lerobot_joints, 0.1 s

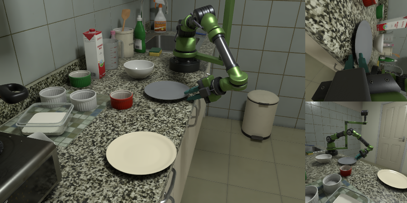R joints -51 66 16 68 -93 132 20, 300 281 26, 14 -86 -50, 8 -49 87, 18. Camera 1073 879 476, -62 -65 -45, -73 69 0
{"j1.pos": -51.0, "j2.pos": 66.0, "j3.pos": 16.3, "j4.pos": 67.6, "j5.pos": -93.0, "j6.pos": 132.0, "j7.pos": 20.0, "grip.pos": 19}

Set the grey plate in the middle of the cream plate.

{"j1.pos": -48.5, "j2.pos": 64.7, "j3.pos": 18.1, "j4.pos": 71.4, "j5.pos": -93.3, "j6.pos": 129.8, "j7.pos": 22.9, "grip.pos": 19}
